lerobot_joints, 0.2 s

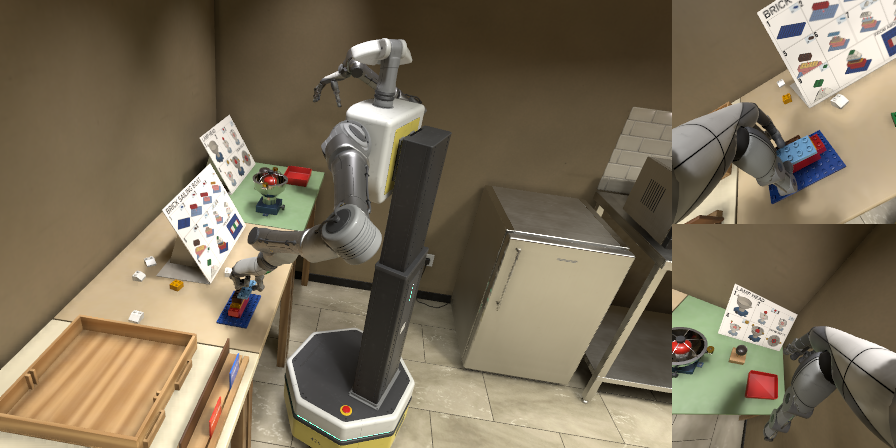R joints 14 79 16 131 75 -92 40, 505 -456 471, 0 0 -100, 100 0 0, 104, tips 9 -10 133, 25 112 135, 7 113 135, -11 113 131. L joints -59 65 11 133 -163 35 -112, 224 441 92, 8 -12 -99, -93 -37 -3, 13, tips 16 -30 122, 18 -71 123, 7 -48 71, -11 -45 63. Torso joints 829. Base. Camera -467 1309 951, 38 -79 -48, -87 -49 11
{"right_j1.pos": 14.4, "right_j2.pos": 78.5, "right_j3.pos": 16.0, "right_j4.pos": 130.6, "right_j5.pos": 75.4, "right_j6.pos": -92.4, "right_j7.pos": 40.2, "right_grip.pos": 100, "right_thumb_x.pos": 8.8, "right_thumb_y.pos": -10.0, "right_thumb_z.pos": 133.1, "right_index_x.pos": 24.9, "right_index_y.pos": 112.2, "right_index_z.pos": 134.9, "right_middle_x.pos": 6.5, "right_middle_y.pos": 112.7, "right_middle_z.pos": 135.3, "right_ring_x.pos": -11.4, "right_ring_y.pos": 113.1, "right_ring_z.pos": 131.3, "left_j1.pos": -58.7, "left_j2.pos": 65.2, "left_j3.pos": 11.1, "left_j4.pos": 133.1, "left_j5.pos": -162.9, "left_j6.pos": 34.7, "left_j7.pos": -112.1, "left_grip.pos": 13, "left_thumb_x.pos": 16.4, "left_thumb_y.pos": -30.4, "left_thumb_z.pos": 121.9, "left_index_x.pos": 17.9, "left_index_y.pos": -71.4, "left_index_z.pos": 123.2, "left_middle_x.pos": 6.7, "left_middle_y.pos": -47.9, "left_middle_z.pos": 70.7, "left_ring_x.pos": -10.8, "left_ring_y.pos": -45.4, "left_ring_z.pos": 63.1, "t1.pos": 829.0, "forward.pos": 0.0, "left.pos": 0.0, "turn_left.pos": 0.0}

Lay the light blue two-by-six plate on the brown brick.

{"right_j1.pos": 14.5, "right_j2.pos": 78.6, "right_j3.pos": 16.1, "right_j4.pos": 130.5, "right_j5.pos": 75.6, "right_j6.pos": -92.5, "right_j7.pos": 40.2, "right_grip.pos": 100, "right_thumb_x.pos": 8.8, "right_thumb_y.pos": -9.9, "right_thumb_z.pos": 133.1, "right_index_x.pos": 24.9, "right_index_y.pos": 112.2, "right_index_z.pos": 134.9, "right_middle_x.pos": 6.5, "right_middle_y.pos": 112.7, "right_middle_z.pos": 135.4, "right_ring_x.pos": -11.4, "right_ring_y.pos": 113.0, "right_ring_z.pos": 131.4, "left_j1.pos": -60.4, "left_j2.pos": 65.7, "left_j3.pos": 13.8, "left_j4.pos": 134.3, "left_j5.pos": -160.6, "left_j6.pos": 35.2, "left_j7.pos": -112.9, "left_grip.pos": 0, "left_thumb_x.pos": 17.3, "left_thumb_y.pos": -35.1, "left_thumb_z.pos": 120.5, "left_index_x.pos": 18.6, "left_index_y.pos": -66.9, "left_index_z.pos": 121.7, "left_middle_x.pos": 6.7, "left_middle_y.pos": -47.9, "left_middle_z.pos": 70.7, "left_ring_x.pos": -10.7, "left_ring_y.pos": -44.6, "left_ring_z.pos": 63.7, "t1.pos": 827.5, "forward.pos": 0.0, "left.pos": 0.0, "turn_left.pos": 0.0}
